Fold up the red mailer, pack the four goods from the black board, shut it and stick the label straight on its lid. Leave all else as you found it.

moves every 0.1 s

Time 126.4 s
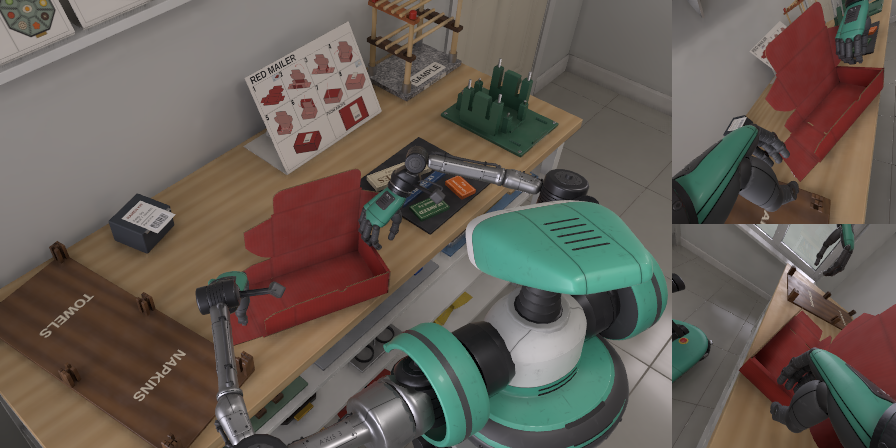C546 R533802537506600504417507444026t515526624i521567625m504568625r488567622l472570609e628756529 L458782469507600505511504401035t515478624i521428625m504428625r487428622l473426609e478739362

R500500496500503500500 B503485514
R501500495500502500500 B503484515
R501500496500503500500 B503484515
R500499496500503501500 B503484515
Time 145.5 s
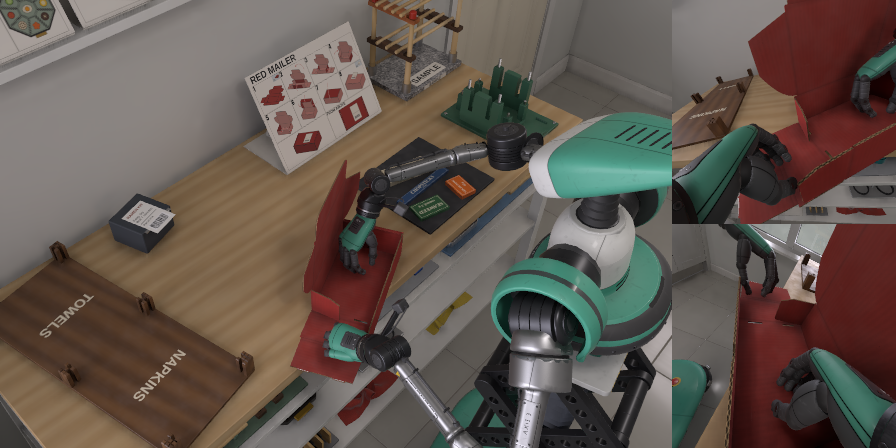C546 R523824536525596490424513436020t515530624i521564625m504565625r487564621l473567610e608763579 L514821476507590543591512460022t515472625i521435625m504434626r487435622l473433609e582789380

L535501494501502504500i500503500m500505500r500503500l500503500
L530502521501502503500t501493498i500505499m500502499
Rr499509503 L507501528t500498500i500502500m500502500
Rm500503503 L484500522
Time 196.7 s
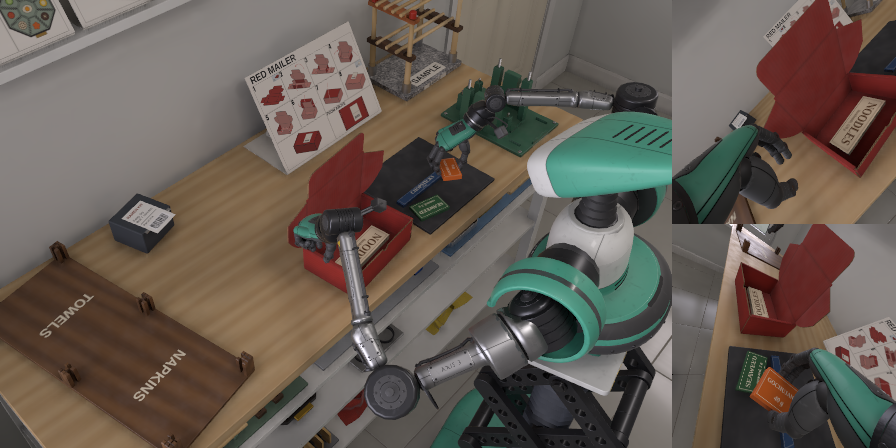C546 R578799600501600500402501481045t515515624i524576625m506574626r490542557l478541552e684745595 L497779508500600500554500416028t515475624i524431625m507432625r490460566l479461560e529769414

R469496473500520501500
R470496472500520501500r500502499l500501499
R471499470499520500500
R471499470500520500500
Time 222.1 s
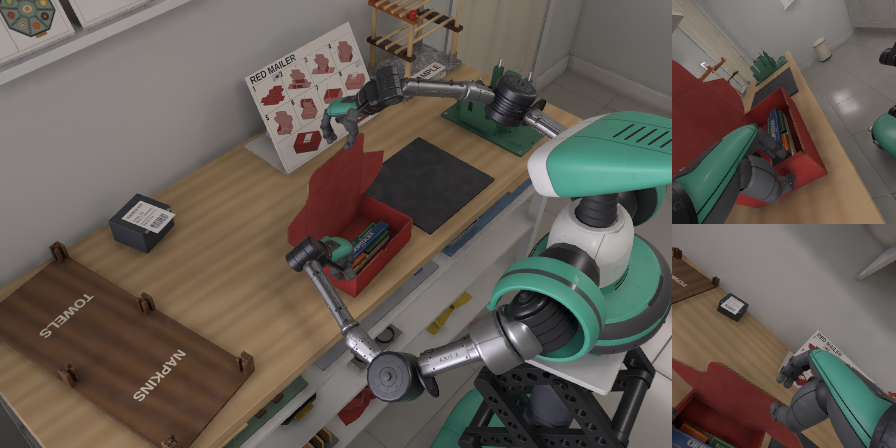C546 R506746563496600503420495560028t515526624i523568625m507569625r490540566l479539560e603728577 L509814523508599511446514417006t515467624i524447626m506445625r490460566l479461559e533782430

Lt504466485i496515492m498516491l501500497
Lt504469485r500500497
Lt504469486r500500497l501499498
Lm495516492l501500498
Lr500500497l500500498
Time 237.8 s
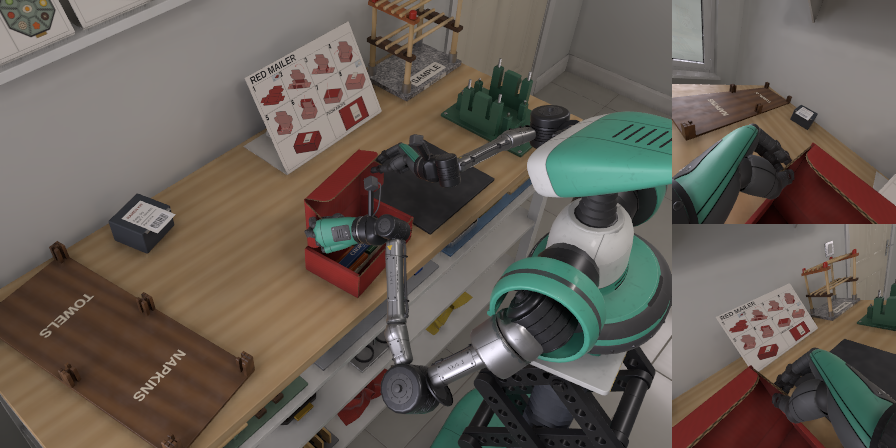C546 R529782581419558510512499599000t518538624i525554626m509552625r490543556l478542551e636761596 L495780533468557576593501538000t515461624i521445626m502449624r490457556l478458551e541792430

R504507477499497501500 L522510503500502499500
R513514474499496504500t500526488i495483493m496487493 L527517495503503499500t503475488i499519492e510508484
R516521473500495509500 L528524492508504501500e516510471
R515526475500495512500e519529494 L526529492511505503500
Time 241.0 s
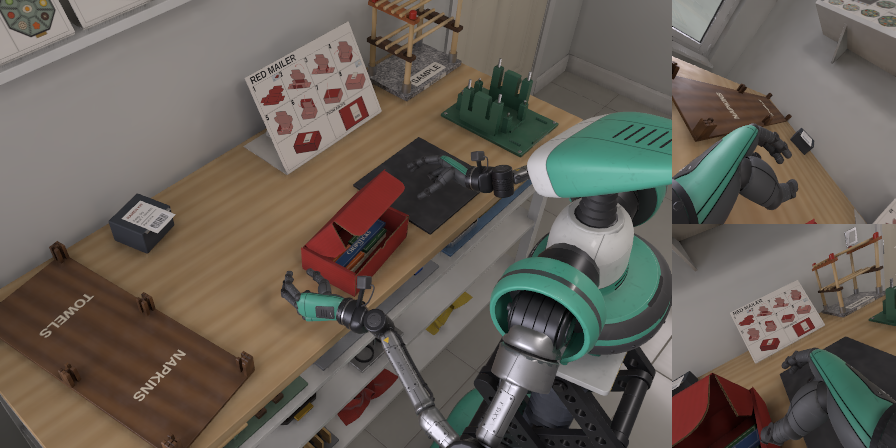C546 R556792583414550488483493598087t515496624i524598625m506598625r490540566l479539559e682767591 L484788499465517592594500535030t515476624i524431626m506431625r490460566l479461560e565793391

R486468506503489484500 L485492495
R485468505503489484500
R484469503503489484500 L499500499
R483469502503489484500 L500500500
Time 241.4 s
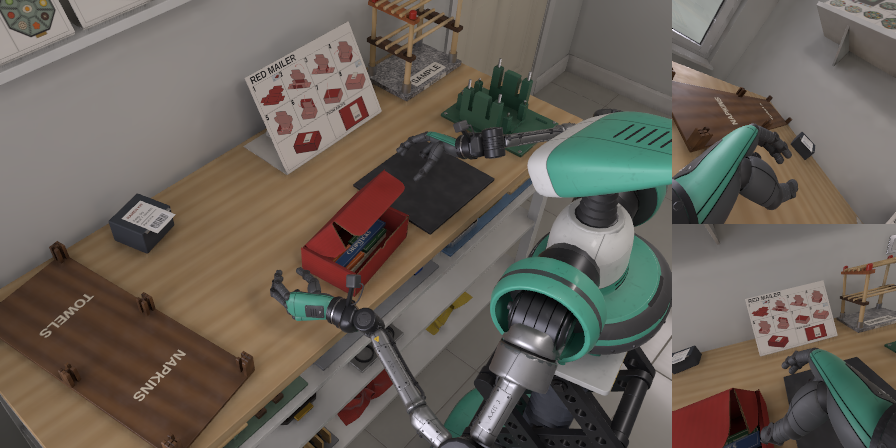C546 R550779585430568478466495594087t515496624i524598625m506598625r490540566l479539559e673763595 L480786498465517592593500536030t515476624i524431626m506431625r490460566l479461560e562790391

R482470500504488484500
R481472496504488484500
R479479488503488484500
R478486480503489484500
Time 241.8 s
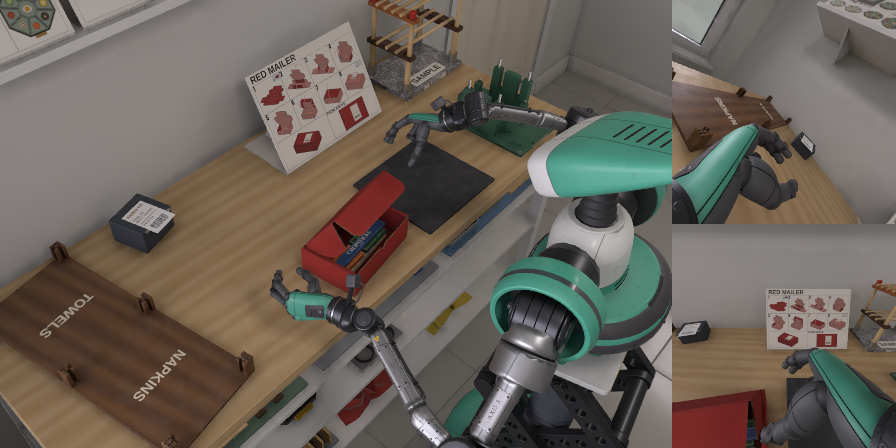C546 R543769582452583472450500587087t515496624i524598625m506598625r490540566l479539559e655763597 L480786498464517592593500536030t515476624i524431626m506431625r490460566l479461560e562791391

R479494475504489485500
R480500472504489485500e454488495
R481504472504489485500e457485493
R482504472504489485500
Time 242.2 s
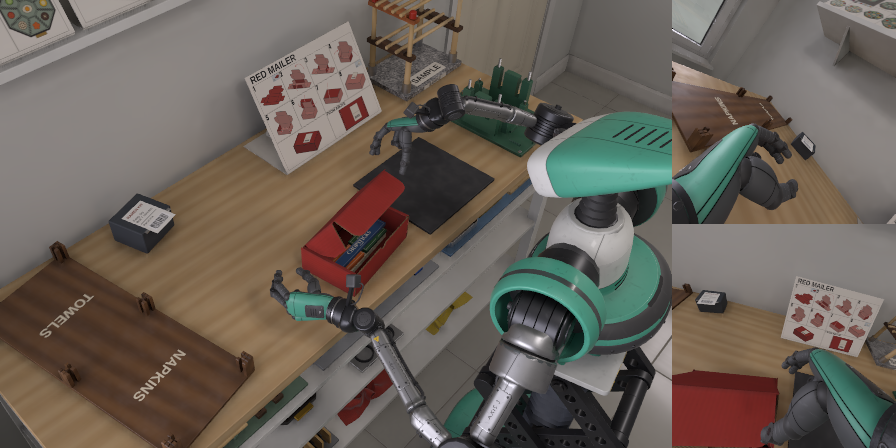C546 R536768571477593471437509578087t515496624i524598625m506598625r490540566l479539559e634759595 L480786498464517592593500536030t515476624i524431626m506431625r490460566l479461560e562791391

R482505472504489484500
R482505471504489484500
R481505471503489485500
R482505472503489485500
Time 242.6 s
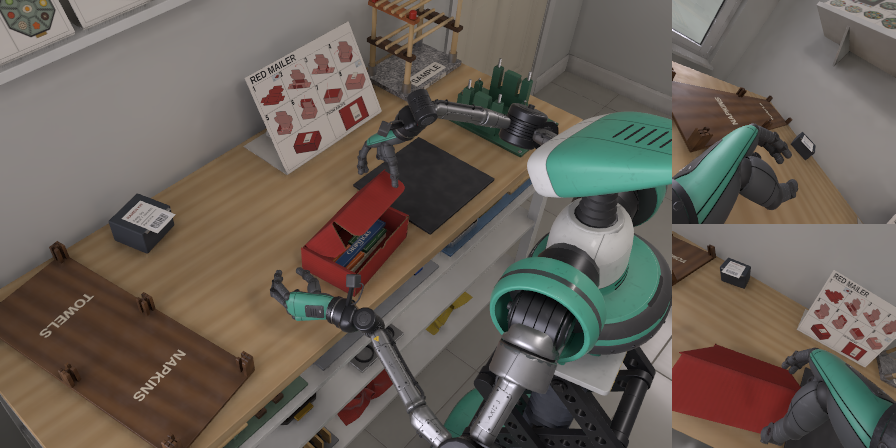C546 R529771560503596474429521567087t515496624i524598625m506598625r490540566l479539559e616755588 L480786498464517592593500536030t515476624i524431626m506431625r490460566l479461560e562791391

R485504476504488485500 L500500500
R488503482504489486500
R493502490502493491500
hold
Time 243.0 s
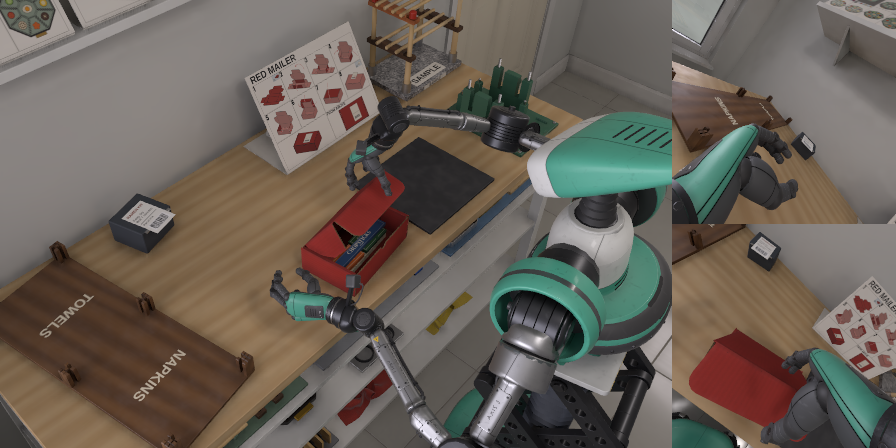C546 R525772552525595480425532558087t515496624i524598625m506598625r490540566l479539559e604750579 L479786498464517592593500536030t515476624i524431626m506431625r490460566l479461560e562791391

hold
R501499501500500500500
hold
hold
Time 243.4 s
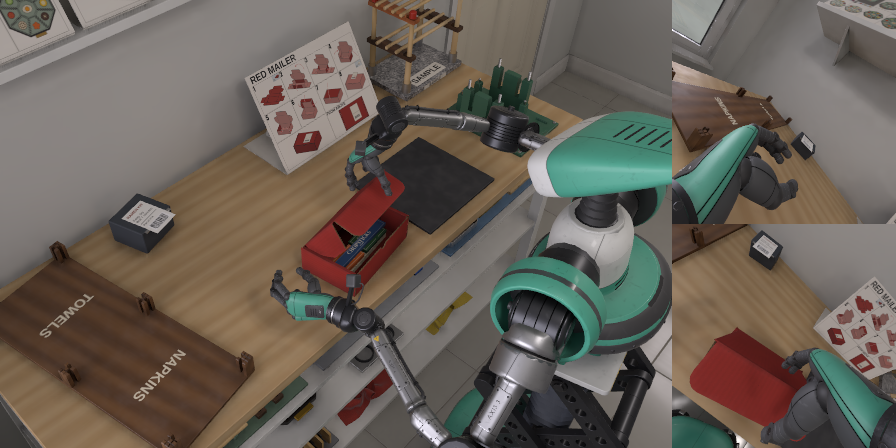C546 R525772552526594480425533557087t515496624i524598625m506598625r490540566l479539559e604749579 L480786498465517592593500536030t515476624i524431626m506431625r490460566l479461560e562791391

R497515505500497500500t500501500i500498500m500499500
R495529509501495501500t500504500i500497500m500498500r500500499
R498532506503496505500t500502500
R504525499506498509500t500503500i500498500m500498500e516513512
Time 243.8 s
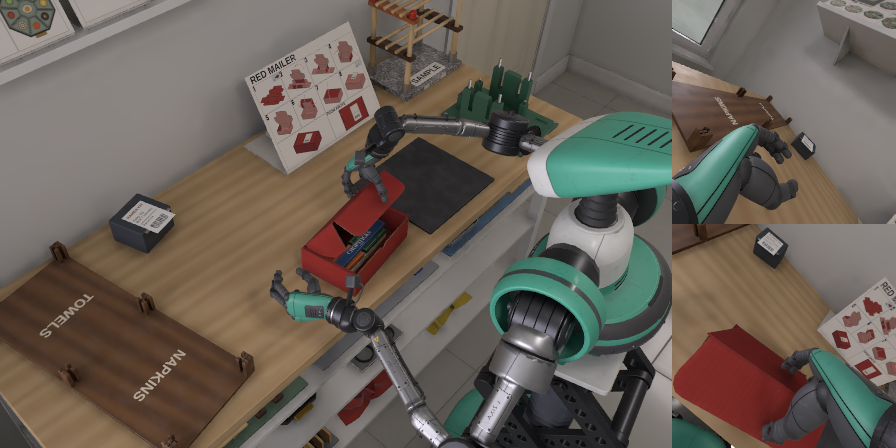C546 R523781554525595483421530554082t515499625i524595625m506596625r490540566l479539559e606754581 L480787498465517592593500536030t515476624i524431626m506431625r490460566l479461560e562791391

R510519494508500512500t500501500i500499500
R512516492509500514500t500499500i500498500m500497500
R511513493509500514500t500503500i500497500m500498500
R508512495508500512500t500508501i500495501m500497500r500501498l500500499
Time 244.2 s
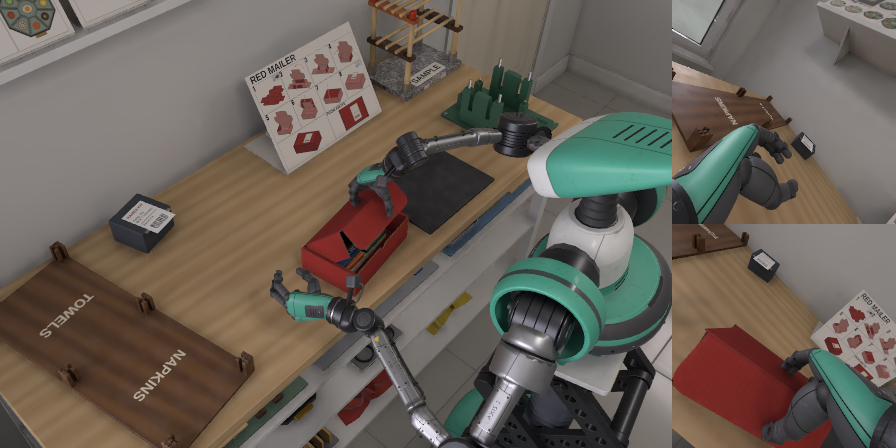C546 R527788552506600496418508556080t515498624i524593625m506594625r490540566l479539559e614759586 L480786498465517592593500536030t515476624i524431626m506431625r490460566l479461560e562791391

R506511496507500511500i500496501r500500497l500500497
R505511496507500511500t500508500i500495500m500496500
R504512497508500511500t500505500i500495500m500496500r500500497
R502511499509500512500m500496500l500501498
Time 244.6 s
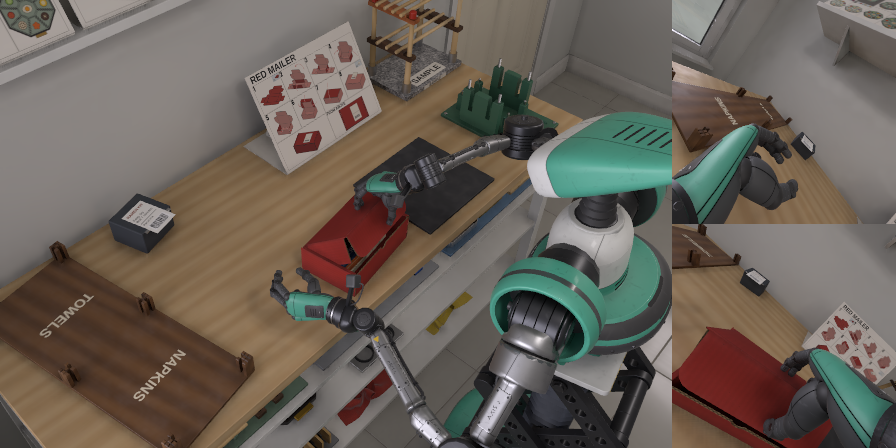C546 R528792551492600505418490556072t515504625i524591625m506592625r490540563l479540557e619763588 L480786498465517592593500536030t515476624i524431626m506431625r490460566l479461560e562791391

R501510499509500513500t500505500i500494500m500495500
R500510500509500514500t500506500m500497500r499501499
R499509500508500512500t500507500m500498500
R499508501508500511500t500508500i500497500m500497500e505504501
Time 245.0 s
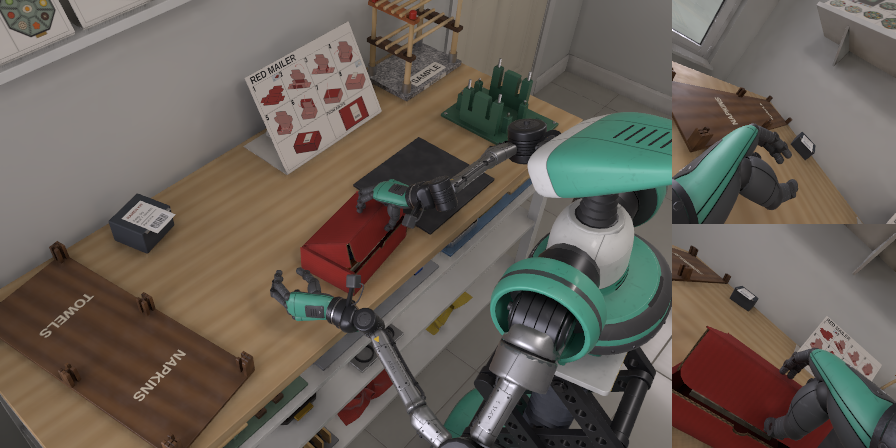C546 R528796551472594519422466553065t515506625i524585625m506587625r490541560l478541555e623766589 L480786498465517592593500536030t515476624i524431626m506431625r490460566l479461560e562791391

R500510500508500511500i500497500
R502513500508500512500t500507500i500497500m500497500
R504515498507500511500t500507500i500497500m500497500
R504513498506501509500t500505500
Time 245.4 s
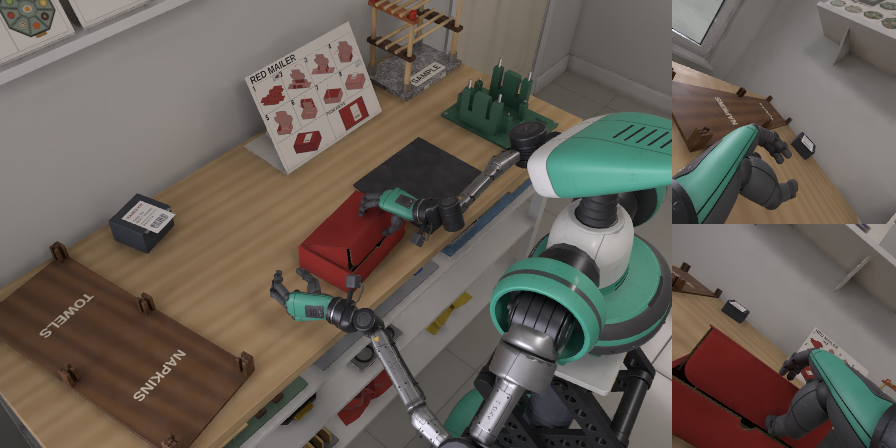C546 R528800551457586529429448548059t515510625i524583625m506584625r490541560l478541555e625770588 L480786498465517592593500536030t515476624i524431626m506431625r490460566l479461560e562791391

R505508497501501501500t500501500i500499500m500501500
R507502496495500493500t500498500i500501500m500502500
R508499496491500488500t500496500i500501500m500502500
R509498495491500486500t500495500i500501500m500502500
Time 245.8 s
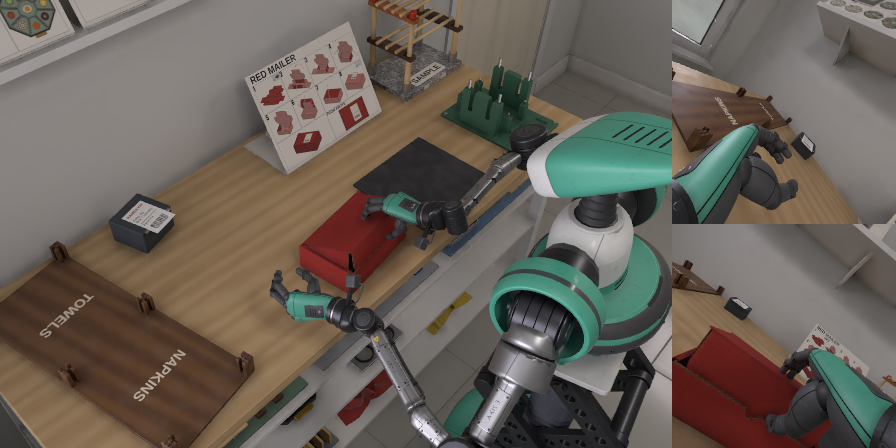C546 R531801549462589525426455550062t515510625i524586625m506587625r490541560l478541555e626770588 L480786498465517592593500536030t515476624i524431626m506431625r490460566l479461560e562791391

R509498494491500486500t500496500i500501500m500502500e495492501
R508499494491500487500t500494500i500505500m500505500r500500501l500500501
R507505495494500491500i499505500m500504500r500500502l500500502
R505512496498500496500m500503500r500499503
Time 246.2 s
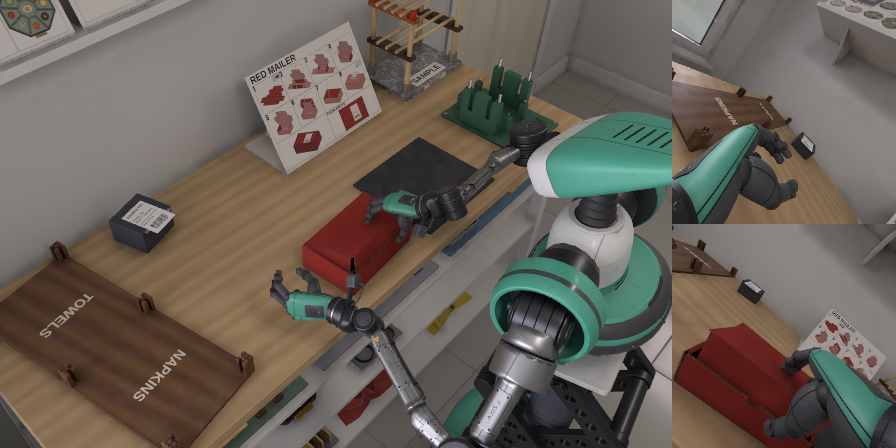C546 R535801547477596515421472554072t515505625i524592625m506592625r490541561l478541555e625768589 L480786498465517592593500536030t515476624i524431626m506431625r490460566l479461560e562791391

R504515498m501500500r500499503l500500502
R503515499r500499503
R502515499i500499500m501498500
R501514499i500498501m500497501r500500502l501500501 L499500499
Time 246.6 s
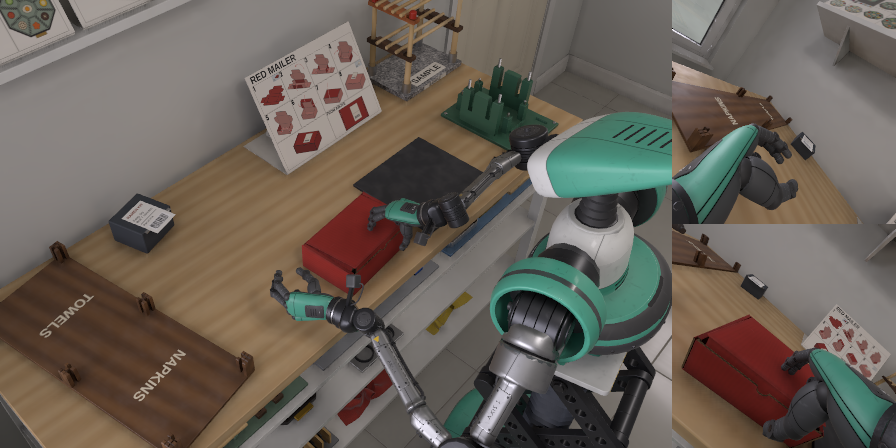C546 R537807545478597515420474554077t515502625i523594625m506595625r490540565l478541558e626771588 L480786498465517592593500536030t515476624i524431626m506431625r490460566l479461560e562791391

R501511500m500496501 L497499495495498502500
R500509500m500495500 L493499489489495503500
R500506500i500499500m500494500l500499501 L488499483486494504500
Rm500496500 L484499478485494504500e491480488
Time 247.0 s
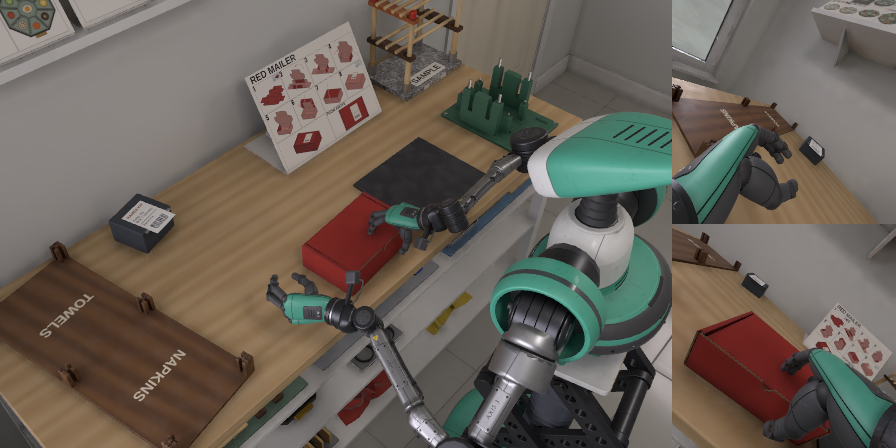C546 R537810545478596515420473554077t515502625i523593626m506595625r490540566l479540559e626772588 L477787494459527587591508540030t515476624i524431626m506431625r490460566l479461560e560787389

R500498500t500506500i501494500m500491501 L482500475485494504500e491478488
R500490500499499499500t500510500i500490500m500487501 L482500474486494505500e493480489
R500484502500494499500i500490499m500488500 L482500474486494505500e494482491
R499481504502488498500t500509500i500490500m500488500 L483499475486493504500e494483492
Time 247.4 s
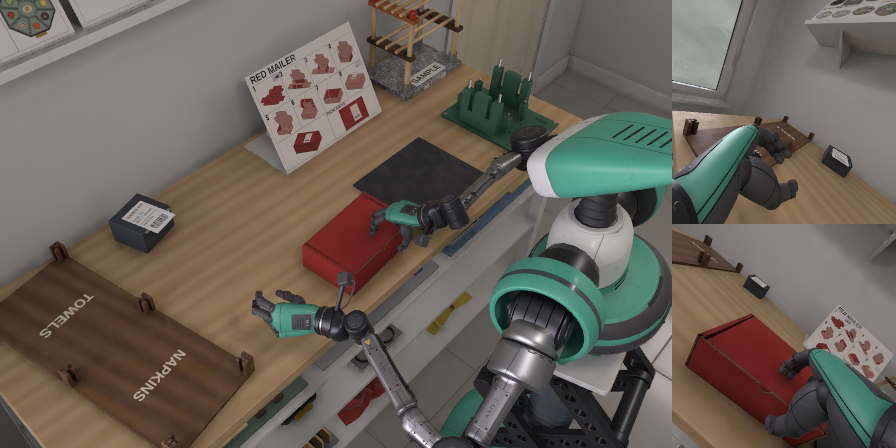C546 R537807545478597514418474551059t515510625i523584626m506584626r490540566l478540559e627771589 L469787483450541576586523545030t515476624i524431626m506431625r490460566l479461560e557779384

R498482508502484497500t500509500i500489500m500488500 L483499475486493504500e494483494
R497486512502482497500t500509500i500488500m500488500 L483500475485494504500e494484494
R496489516502481498500t500509500i500489500m500494500 L482500475485494505500e495485495
R495492517502481498500t500508500i500494500m500494500 L482501475486494504500e495488497
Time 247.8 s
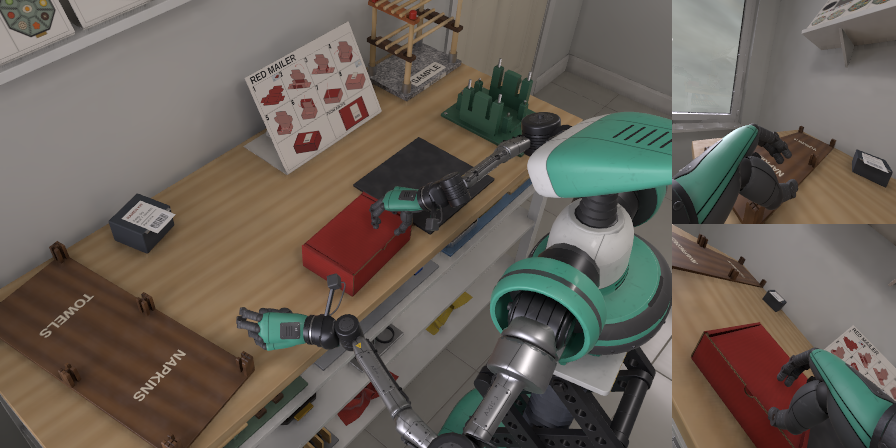C546 R536801550479597512407476529036t515520625i524571625m506571625r490540566l478540559e633764594 L461788471440552561580538546030t515476624i524431626m506431625r490460566l479461560e554772381

R495493518502481497500t500504500i500497500 L482499476486493504500e495489498
R495495518502481497500m500499500 L483501475486493504500e496491498
R495495518502481497500t501506498i500497499m500497499r500500499l501500499 L483500475486494505500e496491499
R495496518502481497500t500502500i500499500m500499500r501500500l501500500 L483501475486494504500e496493500
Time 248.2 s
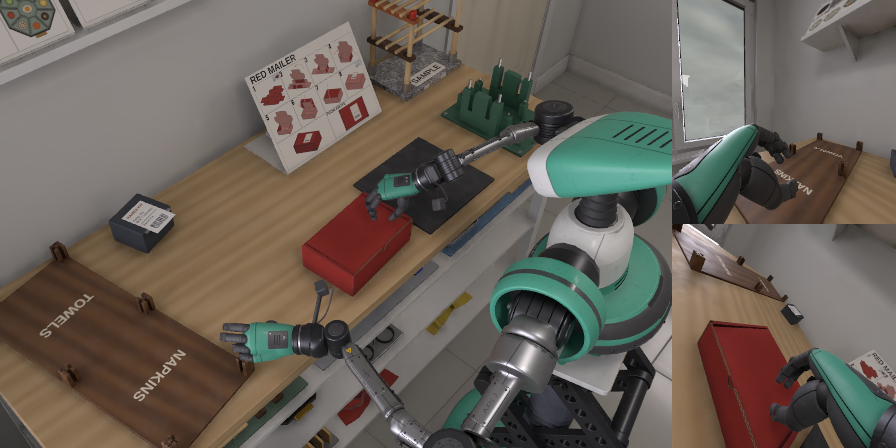C546 R534799557481598510402480501027t515525625i524567625m506568625r490540566l478540559e640758597 L453789461432558545573552543030t515476624i524431626m506431625r490460566l479461560e553767380

R495495518503481498500t500501500m500499500r501500500 L482501475485494504500e496496501
R496495518503481498500r500500501 L482501476485494504500e497499502
R496495518502481497500 L483501476486493505500e497500503
R495495519502481497500 L483501475486493505500
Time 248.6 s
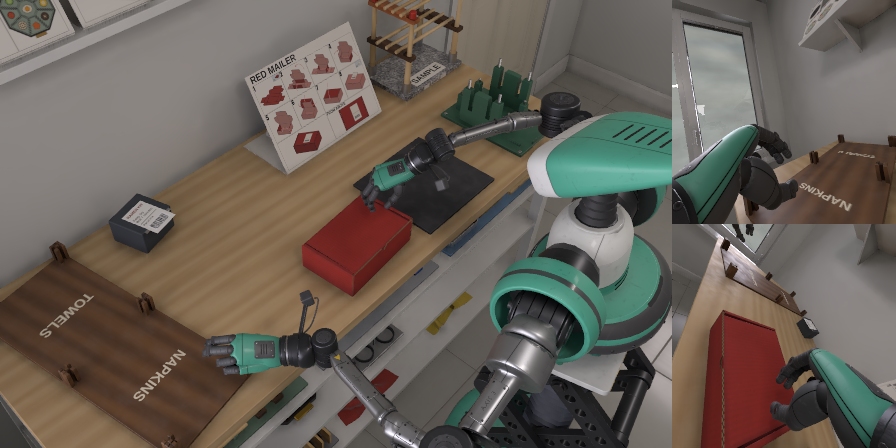C546 R532797564482598508405484474026t515527625i524567625m506567625r490540566l479540559e642753599 L445789450425561525566565537030t515476624i524431626m506431625r490460566l479461560e551766381

R495496518502481497500 L483502475486494504500
R495496518502481497500 L482502476486494504500
R495495517503481497500 L482502476486494504500
R495495517503481497500 L482502476485494505500
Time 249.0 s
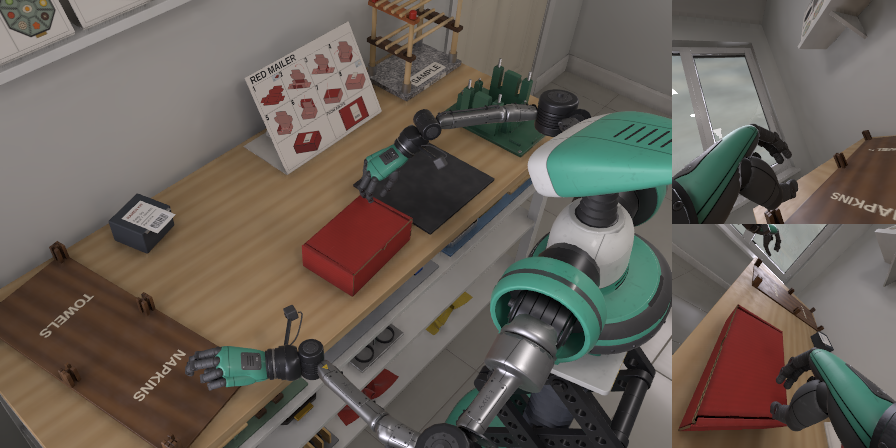C546 R530795572484598507415490448026t515527625i524567625m506567625r490540566l479540559e639752598 L437790439420560506559576528030t515476624i524431626m506431625r490460566l479461560e550768383

R495496517502481497500 L483502475485494505500
R495496517502481497500 L484503476486493504500
R496497514503481498500 L486502481486493504500
R497497510503482498500 L490502487487494504500
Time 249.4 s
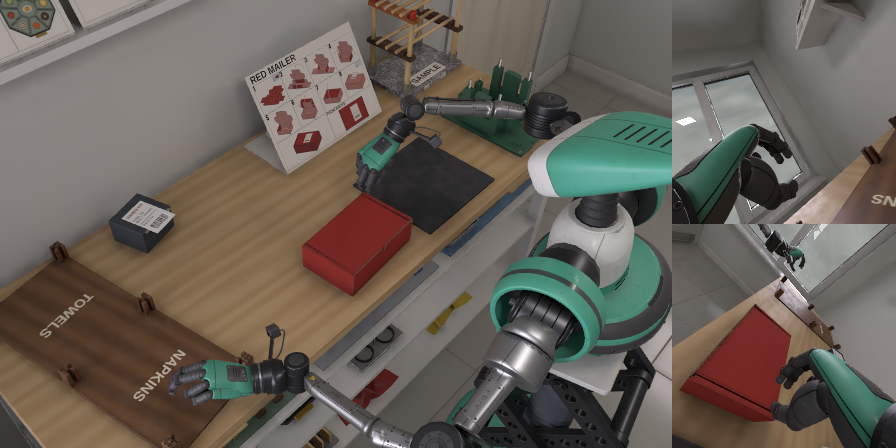C546 R528793579486599506432495427026t515527625i524567625m506567625r490540566l479540559e632752596 L430791428417554487551584516030t515476624i524431626m506431625r490460566l479461560e549771386

R499498505502488498500 L495500493492497503500
L499500498497499501500
hold
hold
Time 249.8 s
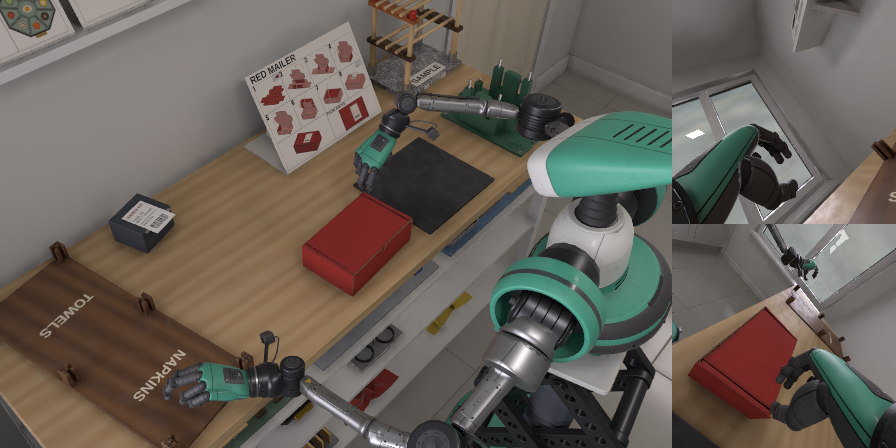C546 R527793580487599506440497420026t515527625i524567625m506567625r490540566l479540559e628752595 L429791426416550480549586511030t515476624i524431626m506431625r490460566l479461560e548773387

R500500500 L500499500
hold
R499500501
L500499499
R500500500
